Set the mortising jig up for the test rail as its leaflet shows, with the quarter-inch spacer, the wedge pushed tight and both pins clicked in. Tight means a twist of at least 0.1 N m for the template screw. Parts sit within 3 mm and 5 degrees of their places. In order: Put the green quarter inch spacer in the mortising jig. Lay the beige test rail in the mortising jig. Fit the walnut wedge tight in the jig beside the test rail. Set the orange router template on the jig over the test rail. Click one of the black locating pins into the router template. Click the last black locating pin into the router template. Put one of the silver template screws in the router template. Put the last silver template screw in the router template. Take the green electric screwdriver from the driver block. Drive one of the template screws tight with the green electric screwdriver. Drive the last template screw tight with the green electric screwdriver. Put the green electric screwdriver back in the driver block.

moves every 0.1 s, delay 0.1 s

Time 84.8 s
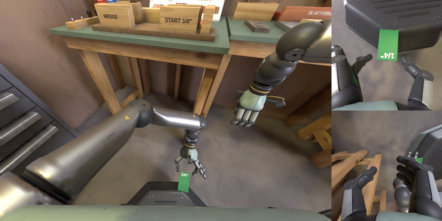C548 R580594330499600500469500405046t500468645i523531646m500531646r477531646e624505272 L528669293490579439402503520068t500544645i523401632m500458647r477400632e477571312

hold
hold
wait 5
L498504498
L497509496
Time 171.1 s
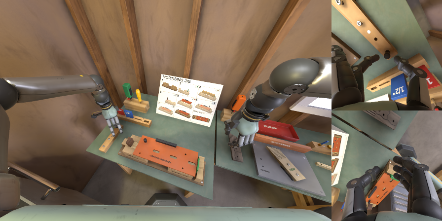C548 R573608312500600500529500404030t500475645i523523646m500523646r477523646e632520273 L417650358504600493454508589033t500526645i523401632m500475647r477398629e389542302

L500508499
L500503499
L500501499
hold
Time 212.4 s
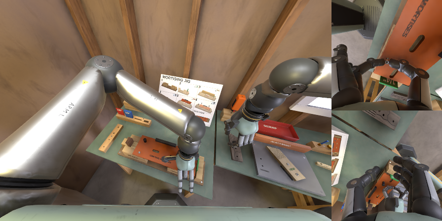C548 R572608312500600500529500404030t500475645i523523646m500523646r477523646e631520273 L520643290500600492496508600007t500514629i523409638m500489630r477410638e459539319

hold
hold
L499499499t500499500
Lm500501500
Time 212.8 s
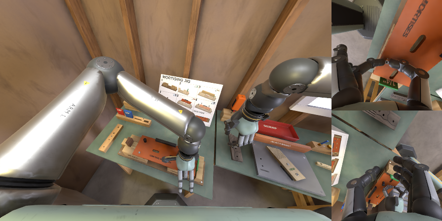C548 R572608312500600500529500404030t500475645i523523646m500523646r477523646e631520273 L520644290500600493496507600007t500514629i523409638m500489630r477410638e459539319

L499499499t500501500m500499500
hold
Lt500501500m500499500
L499499499t500502500m500499500
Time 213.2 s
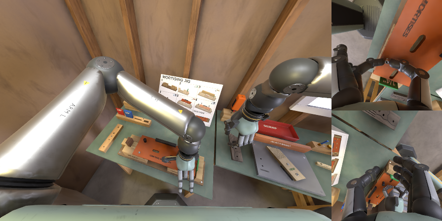C548 R572608312500600500529500404030t500475645i523523646m500523646r477523646e631520273 L520644290500600493496507600009t500514629i523409638m500488631r477410638e459539319

Lt500504500m500497500
Lt500507500i500496497m500493500r500496497
Lt500505500i500492494m500494500r500492495
Li500491493r500492494
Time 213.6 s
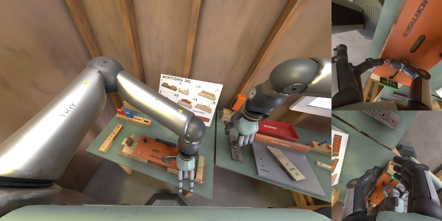C548 R572608312500600500529500404030t500475645i523523646m500523646r477523646e631520273 L520644290500600493496507600013t500517629i523409638m500486631r477410638e459539319

Li500492494r500492494
L499498499i500495496r500495496
L499493499i500497497r500496497
L499486499r500498498
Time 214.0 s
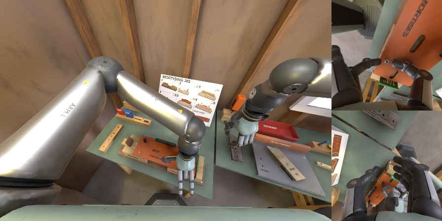C548 R572608312500600500529500404030t500475645i523523646m500523646r477523646e631520273 L520644290500600493496507600022t500521629i523399631m500481631r477400631e459539319

L499482499r500499499
L498483499
L499485499i500498498
L499489498
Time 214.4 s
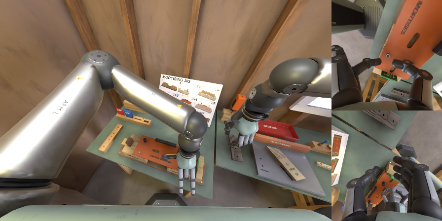C548 R572608312500600500529500404030t500475645i523523646m500523646r477523646e631520273 L520637290501600493496507600022t500521629i523402633m500481631r477398629e457535319

L499493498i500498498
Li500495496
hold
hold
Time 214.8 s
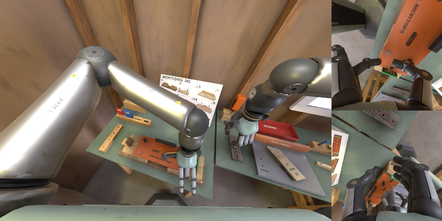C548 R572608312500600500529500404030t500475645i523523646m500523646r477523646e631520273 L520634290501600493496507600022t500521629i523403634m500481631r477397629e457533318

Lt500502502i500498498m500498502r500501501
Lt500512512i500506505m500486511r500508507
Lt500531518i500512509m500466517r500518513
Lt500545515i500518512m500457514r500525515
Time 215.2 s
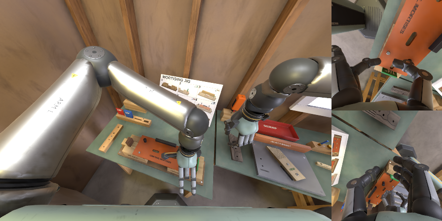C548 R572608312500600500529500404030t500475645i523523646m500523646r477523646e631520273 L520634290500600493496507600027t500523632i523401632m500478634r477399630e457533318

Lt500544506i500521511m500462506r500522512
Lt500528500
Lt500516497m500487498
Lm500493498
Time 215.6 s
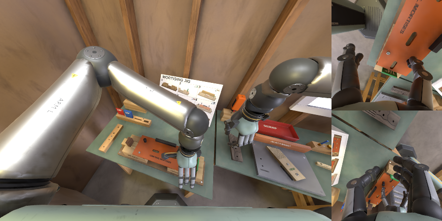C548 R572608312500600500529500404030t500475645i523523646m500523646r477523646e631520273 L520634290500600493496507600118t500569647i523424647m500433648r477423645e457533318

Lm500495499
R499497499e499496500 L499498499
R499492499e499491500 L499493499m500499500e501491499
R499485499e500485501 L499485499r500501500e501483499
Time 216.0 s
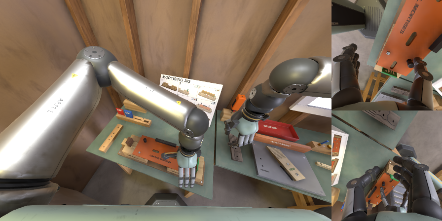C548 R572608312500600500529500404030t500475645i523523646m500523646r477523646e631519273 L520634290500600493496507600126t500575645i523426647m500426646r477425646e457533318

R499479498e500480501 L499479499e500479500
R499474498e500477500 L499474499e499477500
R499473499e500478500 L499474499e499477500
R498474499e499477500 L499474499e499476500
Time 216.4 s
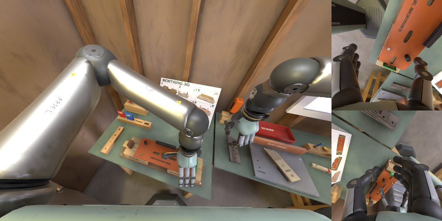C548 R573608312500600500529500404030t500475645i523523646m500523646r477523646e631518273 L520634290500600493496507600126t500576645i523426647m500426647r477426646e457531318

R498479499e499480501 L499478499e500480500
R499479499e500481501 L499479499e500481500
R499480499e500481501 L499481499e500482500
R499481499e500481501 L499482499e500482500
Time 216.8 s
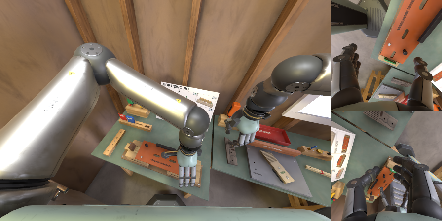C548 R572606312500600500529500404030t500475645i523523646m500523646r477523646e631519272 L520632290500600493496507600126t500576645i523426647m500426647r477426646e457531318

R499480498e500481501 L499480499e500481500
R499479498e500480501 L499479498e500480500
R498480499e499480502 L499481498e500481500
R498486499e499483503 L499487499e501485501
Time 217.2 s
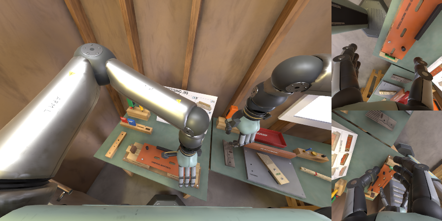C548 R573606312500600500529500404030t500475645i523523646m500523646r477523646e631518272 L520632290501600493496507600126t500576645i523426647m500426647r477426646e457530318

R499492499e500490503 L499493499
hold
L499499499
hold
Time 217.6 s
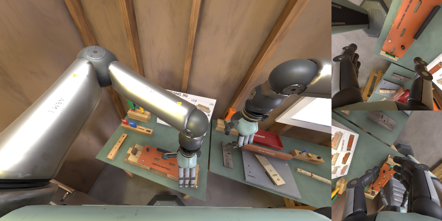C548 R573609312500600500529500404030t500475645i523523646m500523646r477523646e631520273 L520635290500600493496508600126t500576645i523426647m500426647r477426646e457533318

hold
R498499498
B499504494
B498512480
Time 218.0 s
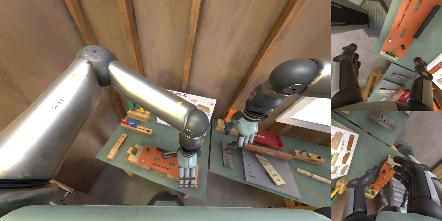C548 R572608312500600500529500404030t500475645i523523646m500523646r477523646e631520273 L520634290500600493496507600126t500576645i523426647m500426647r477426646e457533318

B498523464
B497531451
B496538440
B496542434
